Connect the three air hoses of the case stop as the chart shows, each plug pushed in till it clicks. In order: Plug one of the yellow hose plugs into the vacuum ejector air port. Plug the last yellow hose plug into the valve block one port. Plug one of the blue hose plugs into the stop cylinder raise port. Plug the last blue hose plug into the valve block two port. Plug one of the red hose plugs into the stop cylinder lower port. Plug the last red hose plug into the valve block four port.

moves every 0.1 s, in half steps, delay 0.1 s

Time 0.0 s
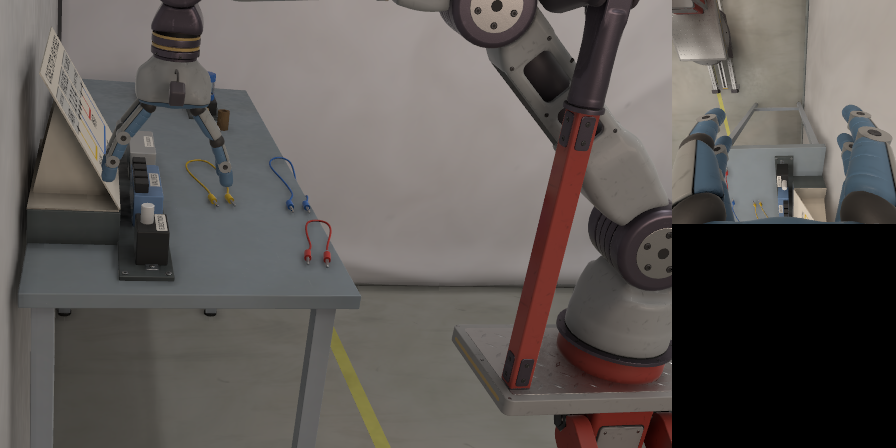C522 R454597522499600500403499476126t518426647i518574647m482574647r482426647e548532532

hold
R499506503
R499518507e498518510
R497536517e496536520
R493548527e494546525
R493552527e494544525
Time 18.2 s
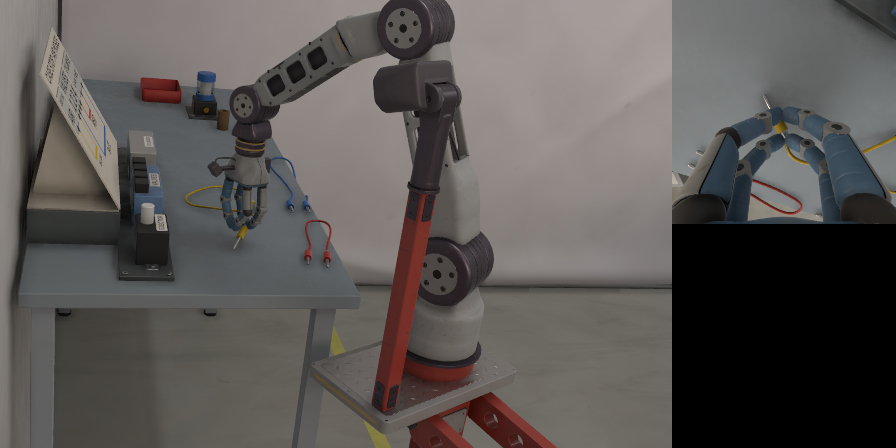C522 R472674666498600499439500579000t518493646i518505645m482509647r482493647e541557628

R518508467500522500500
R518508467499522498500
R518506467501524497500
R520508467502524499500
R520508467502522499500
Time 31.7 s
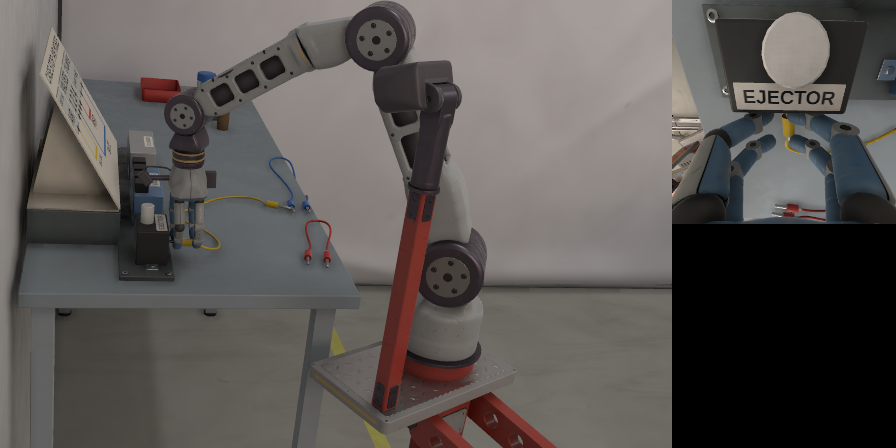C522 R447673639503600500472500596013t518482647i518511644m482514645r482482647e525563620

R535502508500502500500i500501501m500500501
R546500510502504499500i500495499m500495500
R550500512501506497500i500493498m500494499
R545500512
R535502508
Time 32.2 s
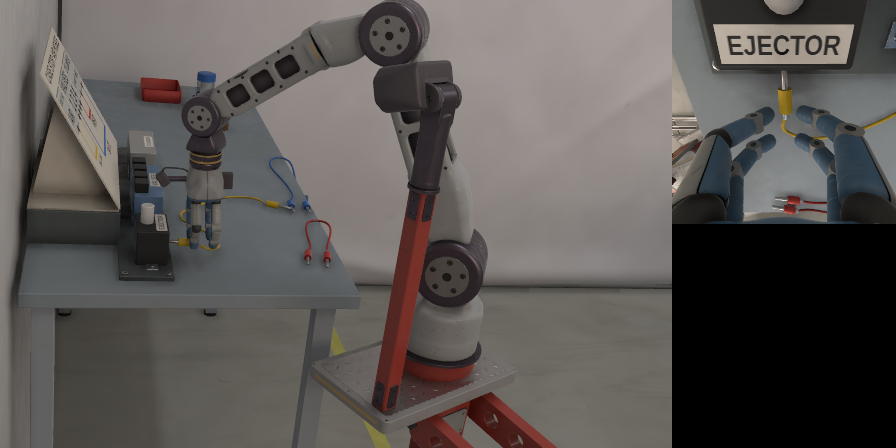C522 R456673642504600501475500597022t518482647i518520648m482520647r482482647e531560621

R520502504500502500500
R508500503
hold
hold
hold
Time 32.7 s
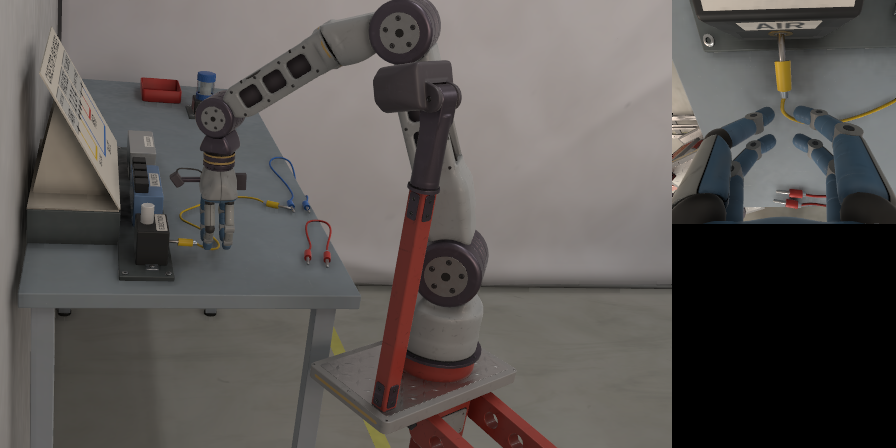C522 R461673643504600501476500597020t518482647i518519647m482518647r482482647e534558621

hold
R497500499
R488500497501500497500
R476502496502500495500
R469502494502500495500
R469502494502500495500
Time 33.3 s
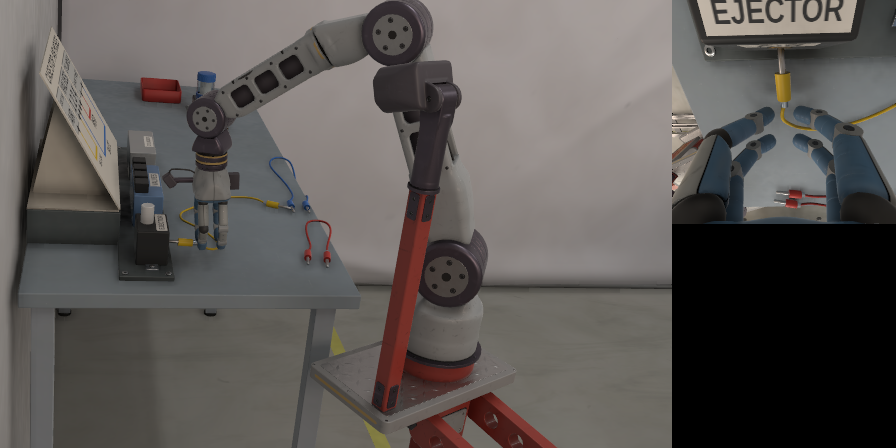C522 R457674642507600502476500597020t518482647i518519647m482518647r482482647e530560621

R471502494500500496500
R476502496500500496500
R486500498
hold
hold
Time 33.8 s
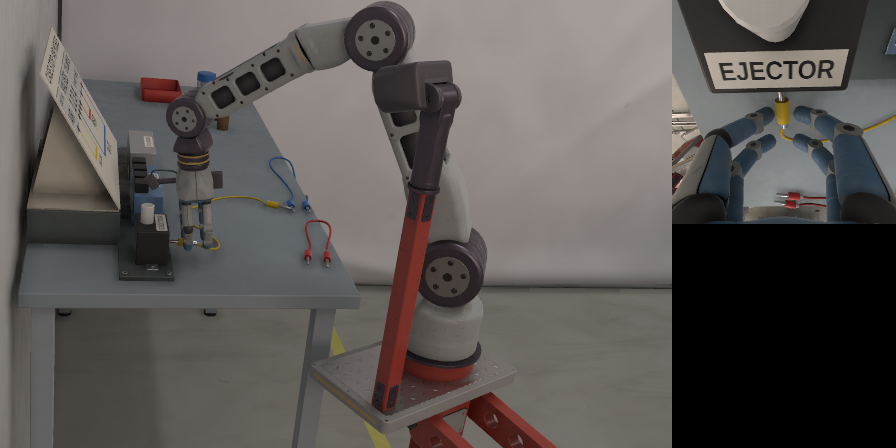C522 R452674641510600502476500597020t518482647i518519647m482518647r482482647e525563621

Rt500502500i500497500m500498500r500502500
Rt500505500i500494500m500495500r500505500
Rt500505500m500495500r500505500
Rt500505500i500494500m500495500r500506500
Rt500500499i500499500m500494500r500506500
Rt500500499i500499499m500495500r500506500
Rm500494500r500506500
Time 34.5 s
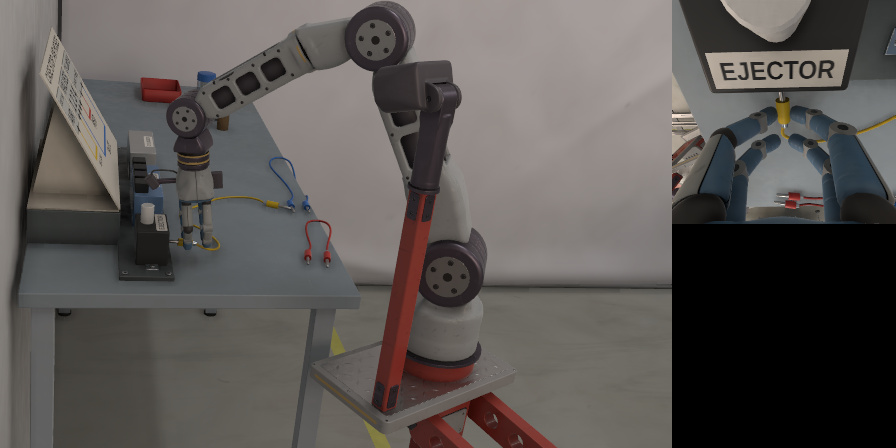C522 R452674641509600502476500597012t518486647i518514648m482512647r482489647e525563621

Rm500494500r500505500
Rt500507498i500489496m500491496r500509496
Rt500514494i500478490m500482489r500518489
Rt500519490i500471485m500475483r500526483
R497496497i500473486m500476485
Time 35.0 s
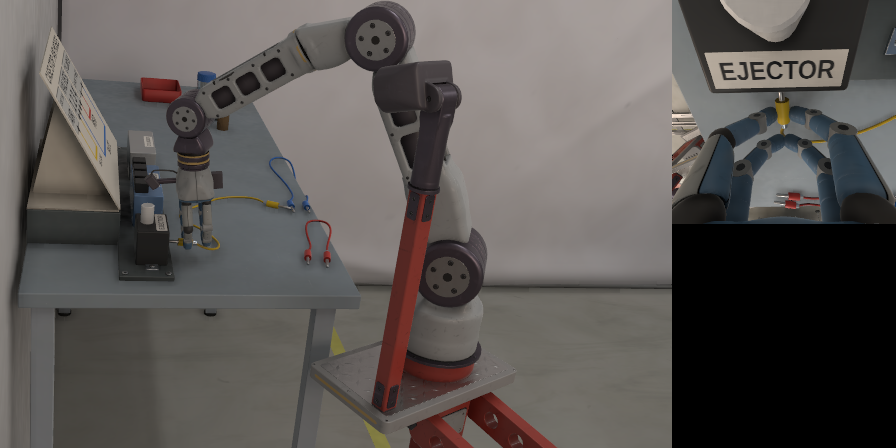C522 R452674641509600502476500597010t518487646i518512646m482506646r482495646e525563621

R496494495t500519491i500473486m500476486
R491496495
R485498496
R480500496
R480498494
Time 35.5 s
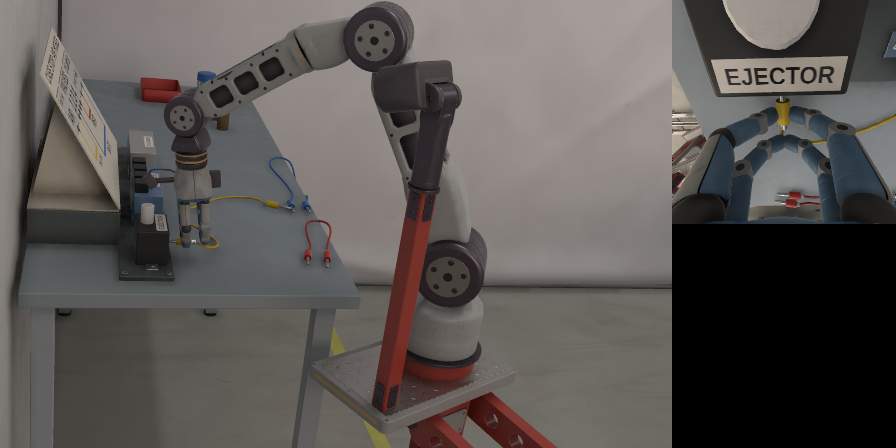C522 R451673641510599502476500597008t518488646i518512646m482505645r482495645e524563621

hold
R490500498
hold
hold
R496500500t501514494i500479490m500481490r500519490
R500500500t500505498i500492497m500493497r500507497
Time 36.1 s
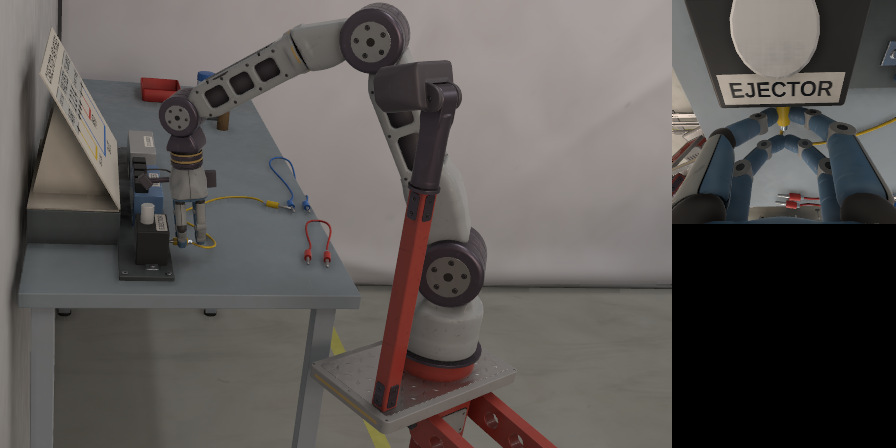C522 R449673640510599502476500597008t517487646i518512646m482505645r482495645e523564621

Rt500499500i500501500m500501500r500499500
R500500500
R514500502t500499500
R529500506499500503500i500500499m500500499r500500499
R535500508t500497500i500502500m500502500r500498500
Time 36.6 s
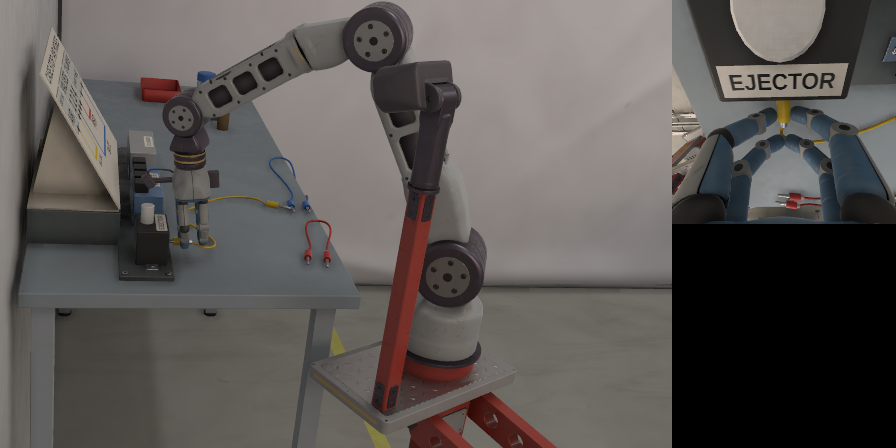C522 R451673640509600502476500597013t517486646i518515647m482507646r482493646e524563621

R530502508t500494500i500504500m500507500r500493500
R518500505t501496500m500509501r500490501
Ri500502500
Rt501501500m500505501
hold
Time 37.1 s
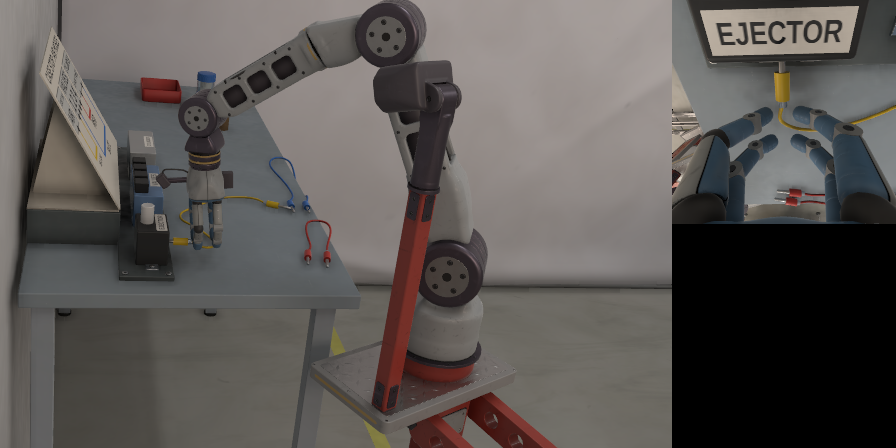C522 R456673642508600502476500597021t518481646i518518647m482516646r482484646e529561621

Ri500498500m500499500r500502500
Rt500504500i500495500m500495500r500505500
hold
R497500499t500504500i500495500m500495500r500505500
Rt500504500i500495500m500495500r500505500
Rt500504500i500495500m500495500r500505500
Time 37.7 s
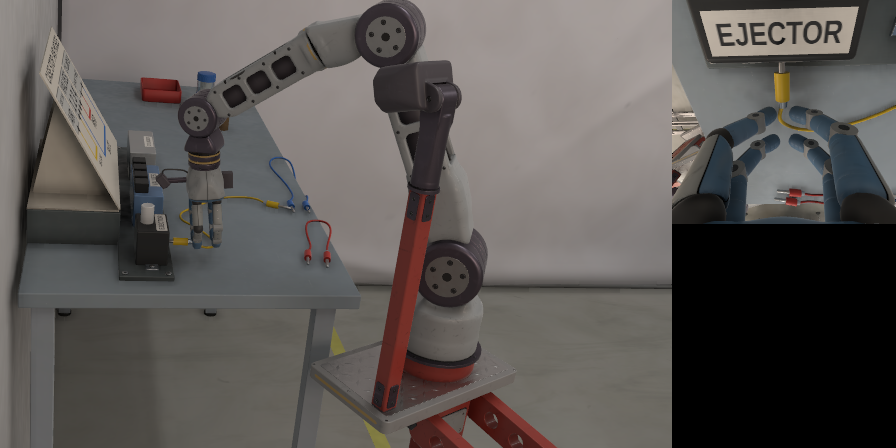C522 R456673642508600502476500597012t519485646i518513647m482512647r482488647e529561621

Rt500504500i500495500m500495500r500505500
Rt500504500i500495500m500495500r500505500
Rt500504500i500495500m500495500r500505500
Rt500505500i500495500m500494500r500506500
Rt500505500i500494499m500493499r500507499
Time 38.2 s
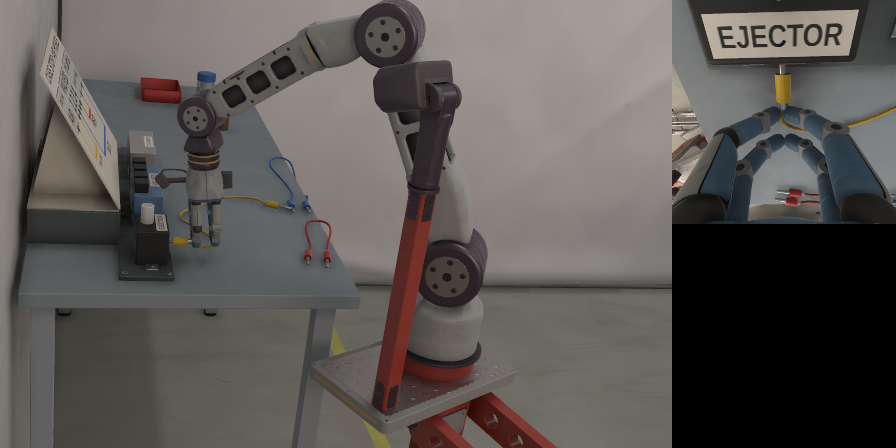C522 R456673642508600502476500597001t518490647i518507647m482507648r482493648e529561621

Rt500507499i500493499
R498502501t500507497i500491496m500489495r500511495
R490502498t500514493i500480490m500479489r500521489
R482502495t500518491i500475486m500473485r500527485
R475500494501500502500t500521489i500471483m500470482r500530482
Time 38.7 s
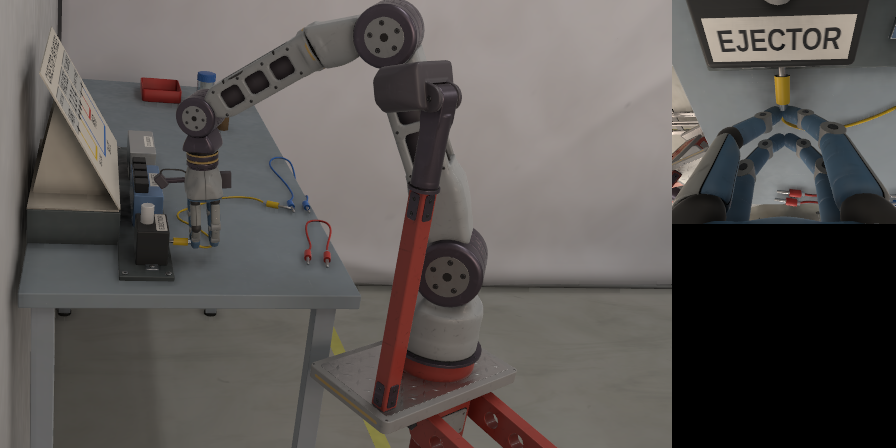C522 R456673642509600502476500597000t518492648i518506648m482505648r482495648e527561621

R465500492t500523487i500468480m500467479r500533479
R458500491t501525486i500465477m500464476r500536476
R463500491t501526484i500463473m500461472r500539472
R468498493t501527483i500461470m500458469r500542469
R468498493
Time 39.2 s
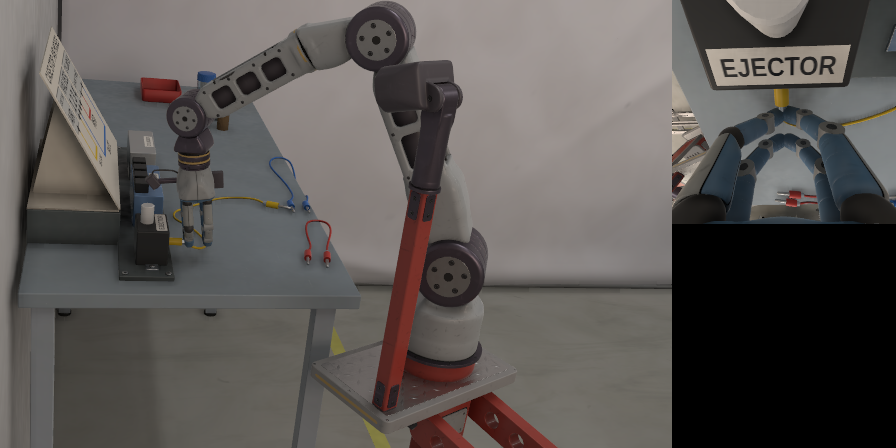C522 R453673641510599502477500597000t517495646i518504647m482505648r482495648e525563621

R473498493m500459469
R478498495
R480498494i500460470
R480498494
hold
hold
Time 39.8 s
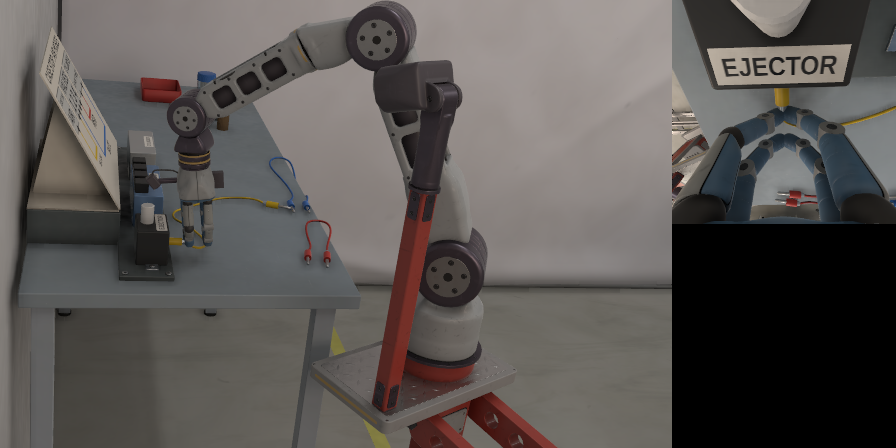C522 R453673641510599502477500597000t517495646i518505648m482505648r482496648e525563621

R487500495t502524485i500464474m500463473r500537473
R494500496t501510493i500482487m500481487r500519487
R495500498t501493499i500506497m500505497r500495497
R492496497t501486500i500514499m500514499r500486499
R494480496t501484501i500516500
R502460499t502487502i500514501
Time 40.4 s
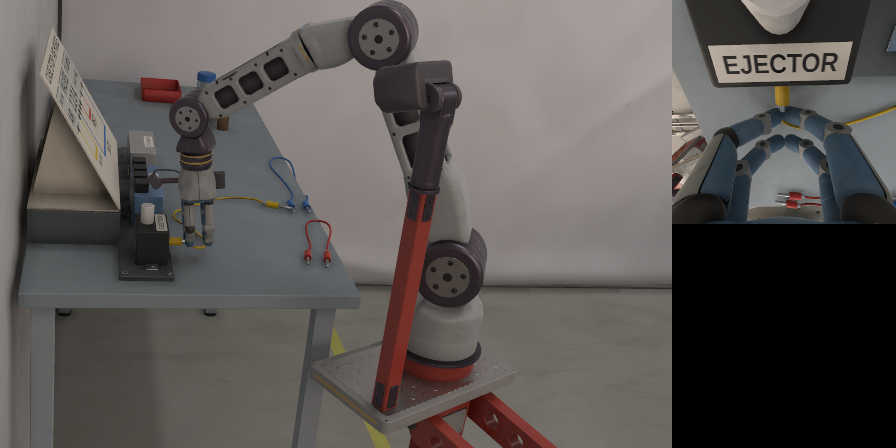C522 R452673641508600502476500597011t518486646i518513646m482512646r482488646e526562620

R520448511498494501500t501497501i500505501
R534446522498486501500t500501500m500502500r500498500
R534466540500466500500i500498500
R524492557500444500500t500502500i500498500
R516506568500434500500t500501500
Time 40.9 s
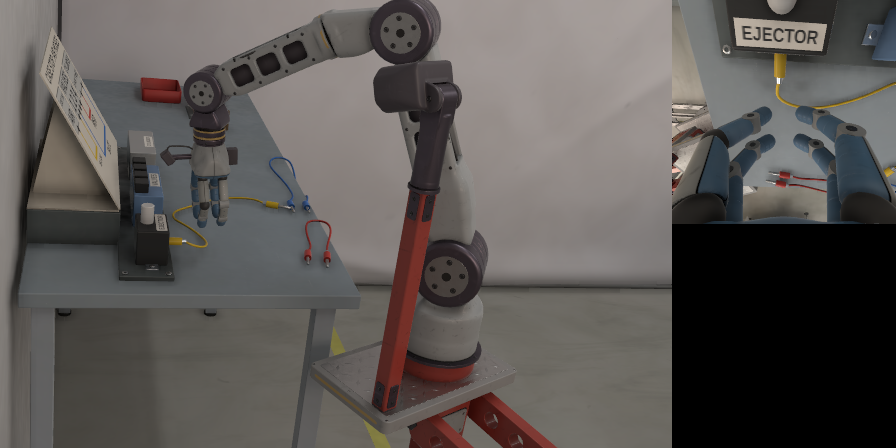C522 R458662645507600503464500593025t519480646i518521647m482519647r482481647e535558620

R516506568500432500500
R516508568500432500500
R516508568498432501500
R514508568498430501500
R514508568500430500500
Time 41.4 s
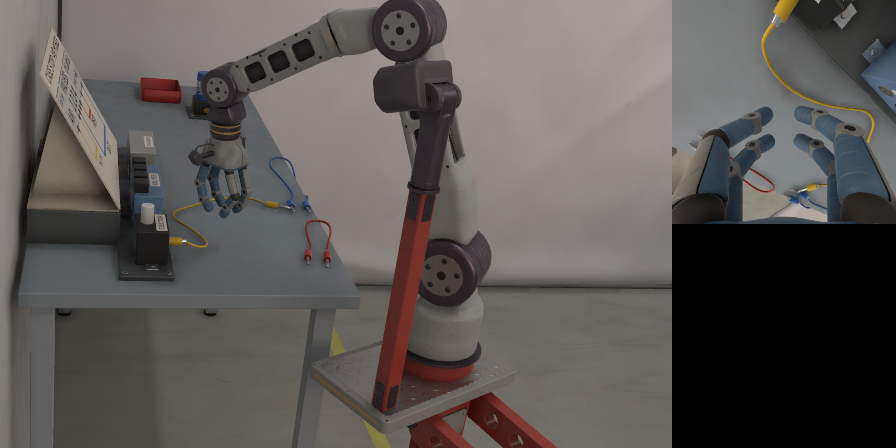C522 R462663664503600506416500554022t519481646i518519647m482519647r482481647e537558626

R516508568500432500500
R516506568500432500500
R514506568500430500500
R514506568499430498500
R516508568499432498500
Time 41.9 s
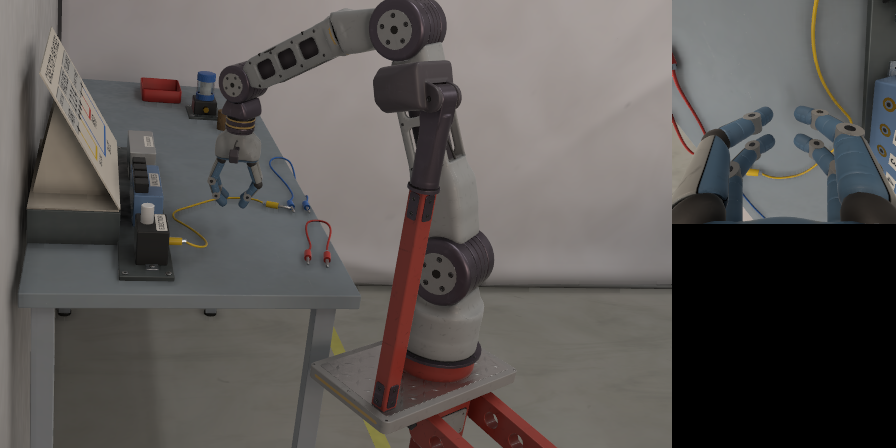C522 R466665683499600506400500493022t519481646i518519647m482519647r482481647e537560633

R516506568500432500500
R514508568498430501500
R514508568498430501500
R514508568500432500500
R514506568500432500500
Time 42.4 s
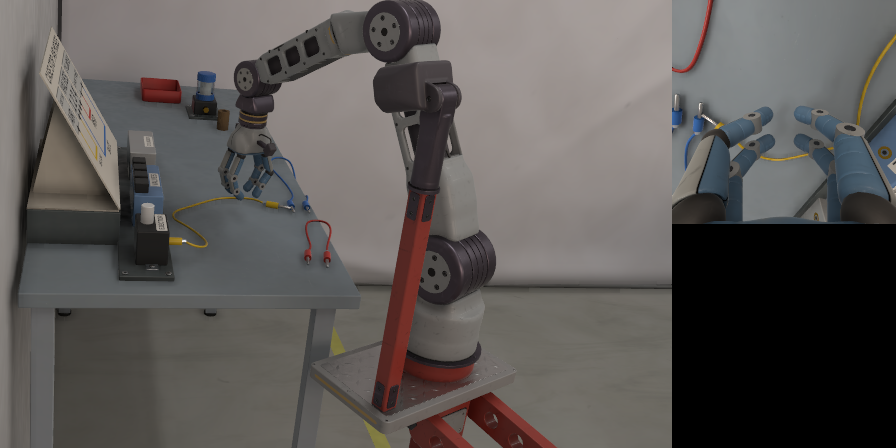C522 R470667701496600503425499434022t519481646i518519647m482519647r482481647e535563642

R514506568499432498500
R515506566501432497500
R514506560502440499500
R512506550500448500500
R507504539500462500500
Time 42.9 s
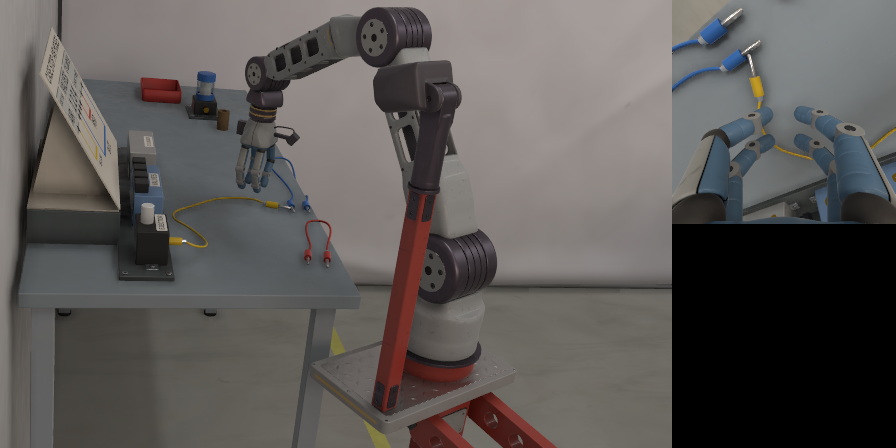C522 R474669720496600501481500402022t519481646i518519647m482519647r482481647e533569655

R505504524500474500500
R503500512
R500500504500496500500
hold
hold
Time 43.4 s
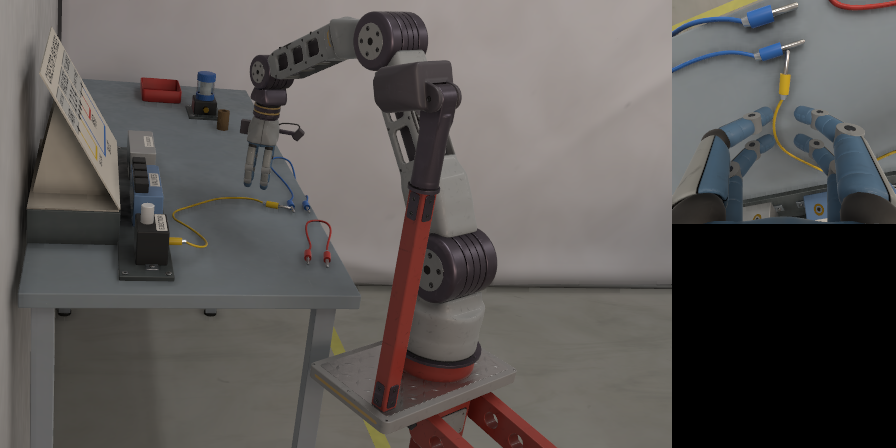C522 R475669725496600500497500400022t519481646i518519647m482519647r482481647e532571657

hold
R513512499501504497500
R525522497501510497500
R536530497500514496500
R539534498500514496500
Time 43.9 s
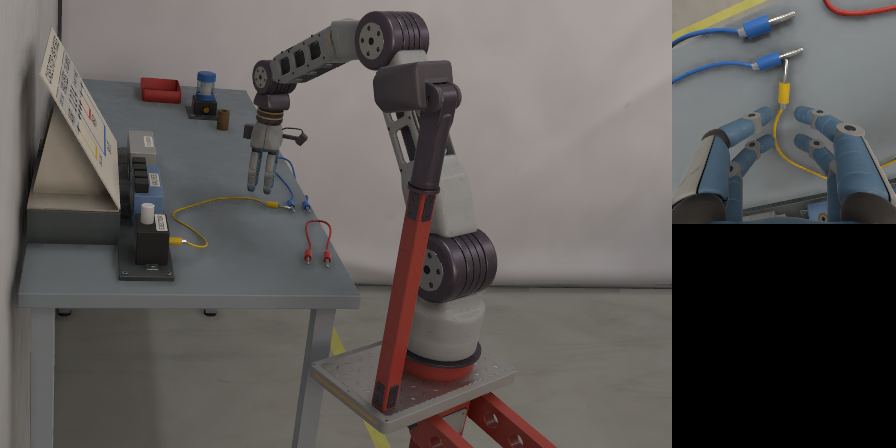C522 R478673725497600500493500400022t519481646i518519647m482519647r482481647e533570657

R530536499500512496500
R517532499
R506528499499502498500
R502522499
R500512500
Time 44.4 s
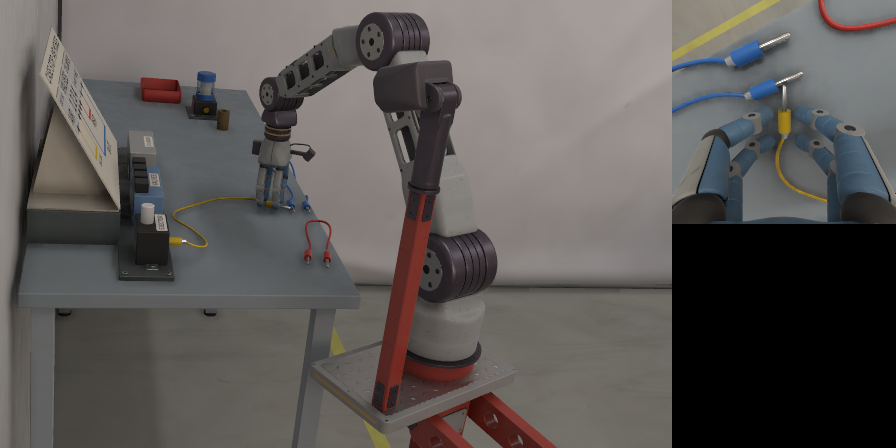C522 R484681724500600500486500401022t519481646i518519647m482519647r482481647e533571659

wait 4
Rt500503500i500497500m500497500r500503500
Rt500505500i500495500m500495500r500505500
Ri500495500
Rt500505500i500495500m500495500r500505500
Rt500504500i500495500m500496500r500504500
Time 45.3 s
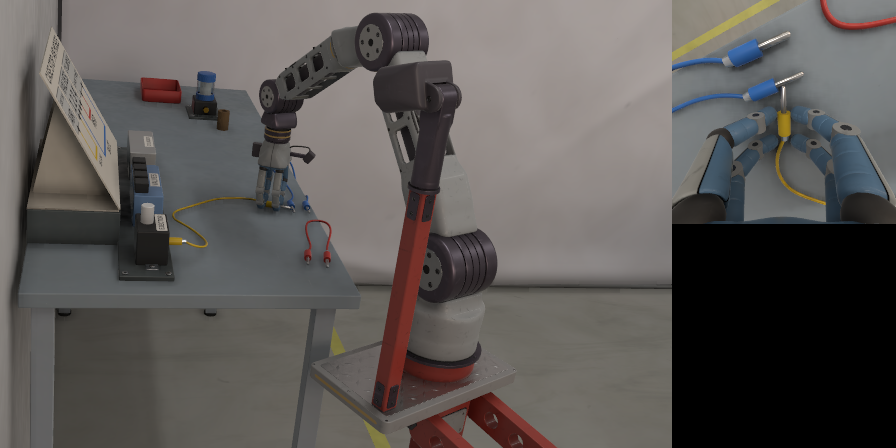C522 R484682724500600500486500401013t519486647i518515647m482515646r482486646e533572659

Rt500499500i500499500m500496500r500504500
Rt500499500m500495500r500505500
R500504500m500495500r500505500
Rm500501500r500505500
Rm500501500r500506500
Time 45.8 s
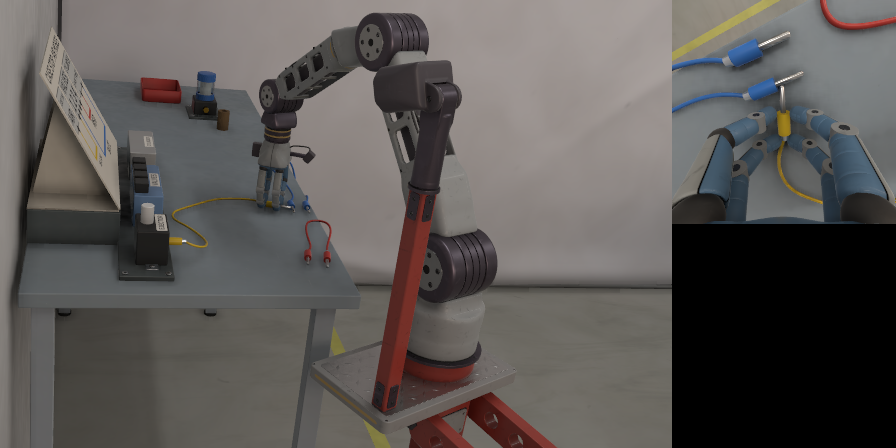C522 R484682724500600500486500401013t519485647i518514647m482512647r482489647e533571659

Rr500506500
Rr500507500
Rr500507499
Rr500505499
Rt500508497i500489496m500487495r500512494
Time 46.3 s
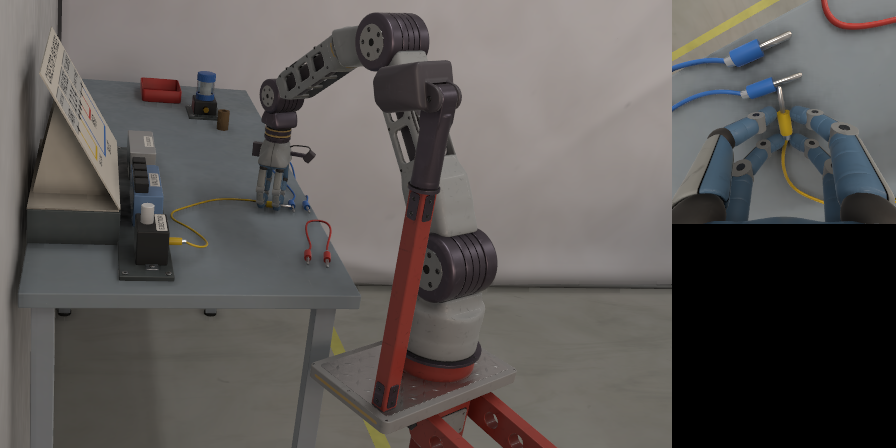C522 R484682725500600501485501401013t519485647i518514647m482514648r482493648e533571659

Rt500515493i500479490m500477489r500522488
Rt500520490i500472485m500470484r500529482
Rr500528483
R494496501
R483482501
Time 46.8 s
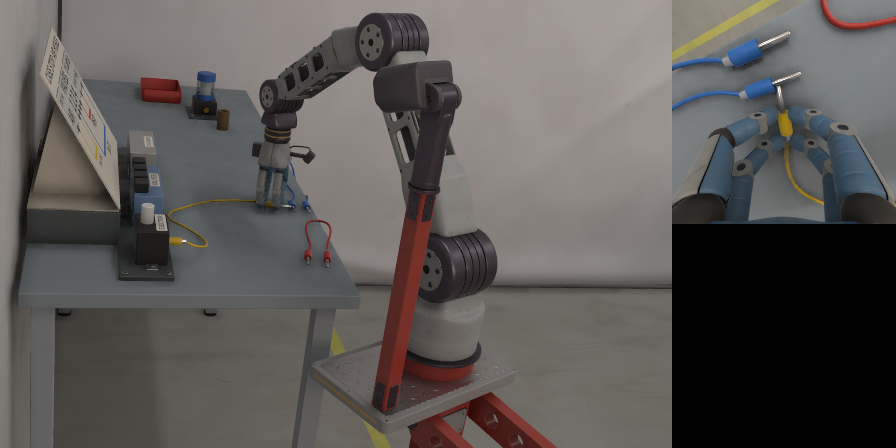C522 R484682724500600500486500401009t519487646i518512646m482513646r482495647e533571659

R478462501500502500500t500516493i500477489m500475488r500524486
R487444501500504500500t500513494i500481491m500479490r500520489
R493440494500514500500
R490452483499532498500
R487470475498548496500
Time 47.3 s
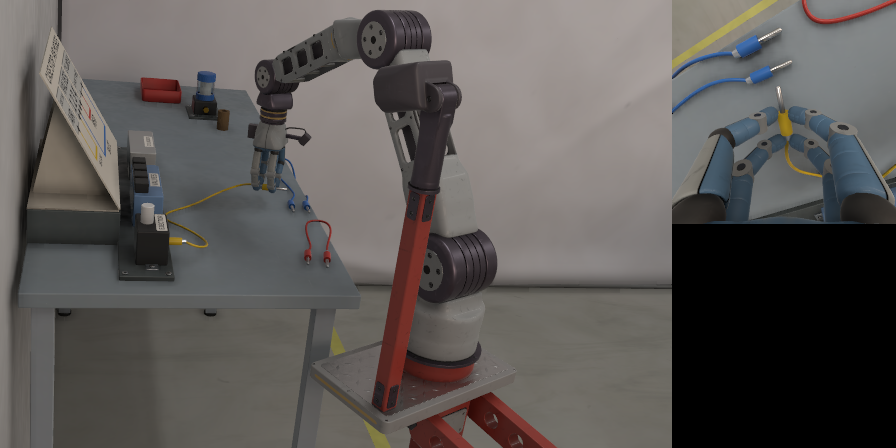C522 R480670724500600500478500403009t519487646i518512646m482513647r482495647e534570657

R483488473498556496500
R482498471498558496500t500515494i500479490m500476489r500522488
R484500470498558496500t500517492i500476488m500473487r500525485
R484500470498558496500t500519491i500474486m500471485r500527483
R483500473497558497500
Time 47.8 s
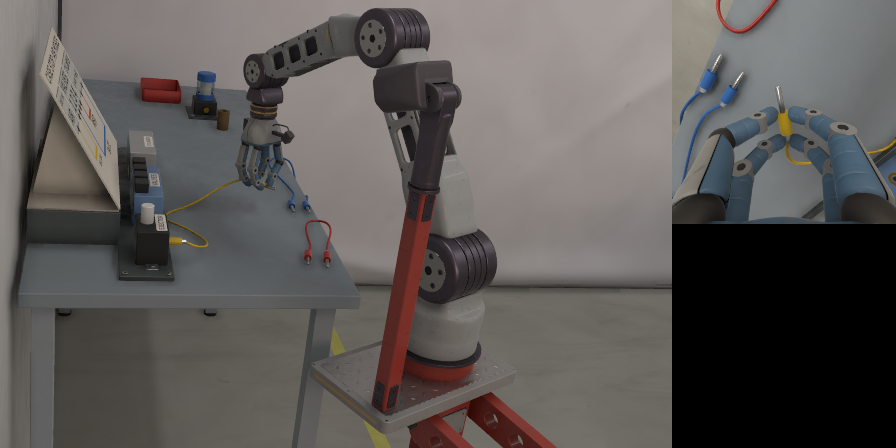C522 R476667716503600498432500427009t519487646i518512646m482513647r482495647e532568653

R482500471497558497500
R482498471497558499500
R484498470497558499500
R485500472497558499500
R482500471496558500500
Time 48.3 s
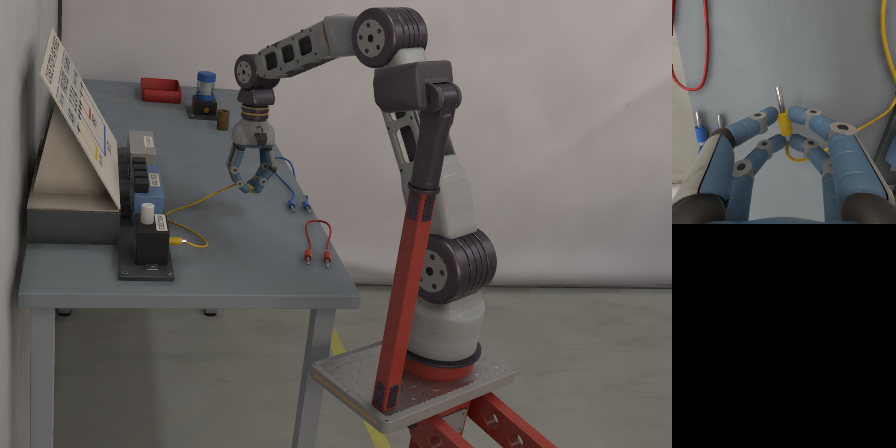C522 R471667708502600493404500473009t519487646i518512646m482513647r482495646e531568651

R482498471496560500500
R485498472496560500500
R485500472496558502500
R484500470496558502500
R482498471496558502500
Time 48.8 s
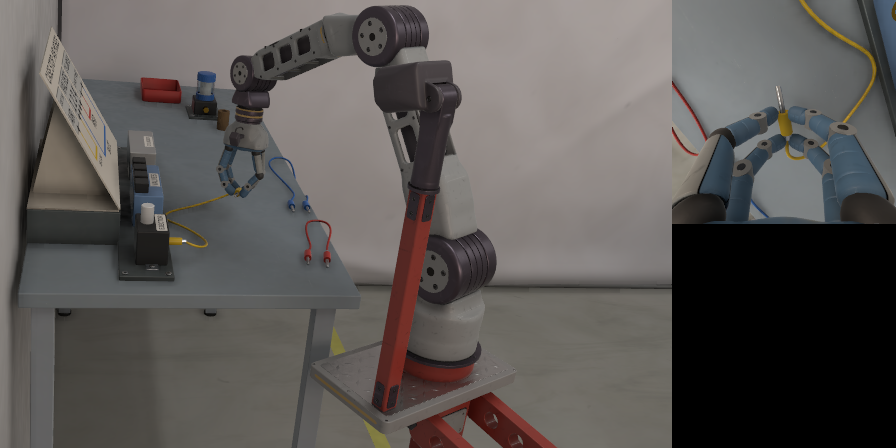C522 R467667700497599489404500527009t519487646i518512646m482513647r482495646e531567648

R484498470496558502500
R484500470497558503500
R484500470499558503500
R482498471499558503500
R484498470497558503500
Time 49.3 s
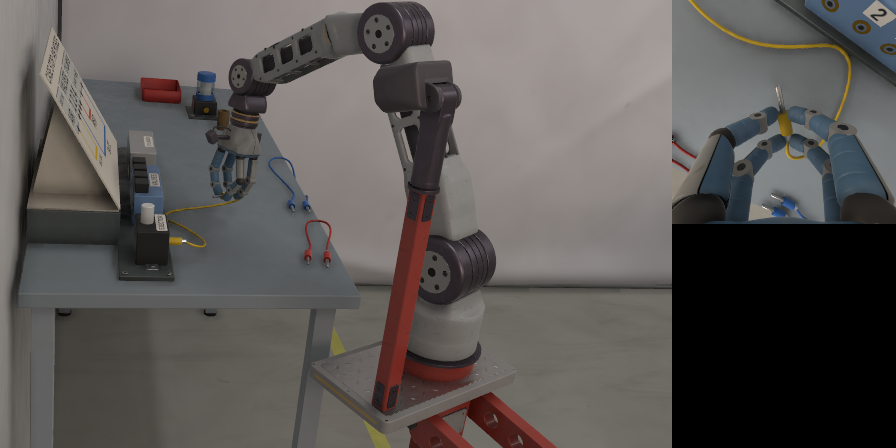C522 R462667692489599491432499573009t519487646i518512646m482513647r482495646e533564643

R484500470497558503500
R475508470499552503500
R458520471499544503500
R453528475499530503500
R460526485
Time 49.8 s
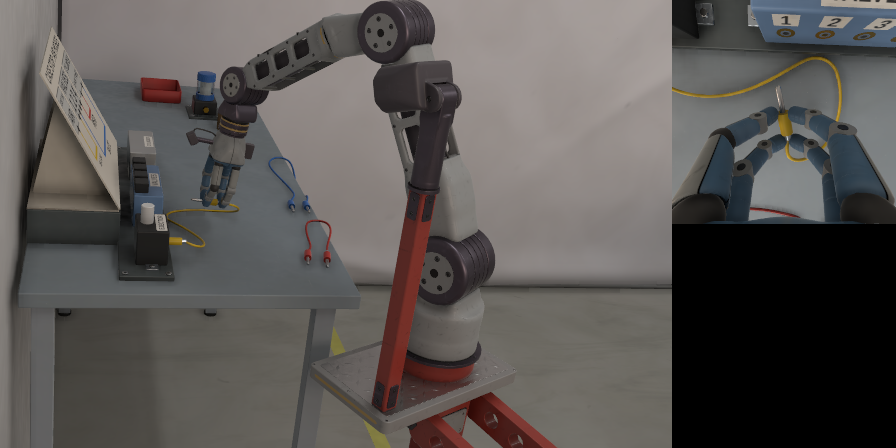C522 R453671683483598495475500597009t519487646i518512646m482513647r482495646e531563638

R473518493500504500500
R488510497
hold
hold
hold
